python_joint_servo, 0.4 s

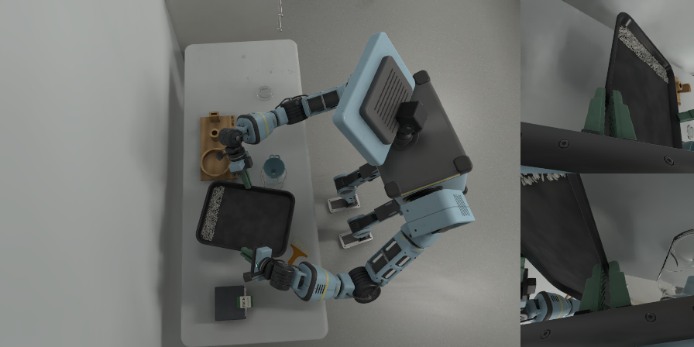R joints 78 15 -28 70 -103 97 56, 588 -84 149, -12 70 -71, -42 -68 -60, 7. L joints 70 26 -25 85 -116 71 14, 665 171 169, 48 -61 -63, -33 -79 52, 8. Torso joints 407. Base. Camera 649 393 1562, -8 -34 -94, -97 25 -1
right.servo_j([1.359, 0.257, -0.490, 1.227, -1.793, 1.700, 0.975])
right.gripper.move(0.007)
left.servo_j([1.222, 0.457, -0.428, 1.492, -2.022, 1.236, 0.237])
left.gripper.move(0.008)
torso.move(0.407)
base.move(0.000, 0.000, 0.000)

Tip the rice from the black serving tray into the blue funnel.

right.servo_j([1.308, 0.388, -0.412, 1.537, -1.614, 1.727, 1.294])
right.gripper.move(0.000)
left.servo_j([1.435, 0.423, -0.497, 1.544, -1.983, 1.489, 0.388])
left.gripper.move(0.000)
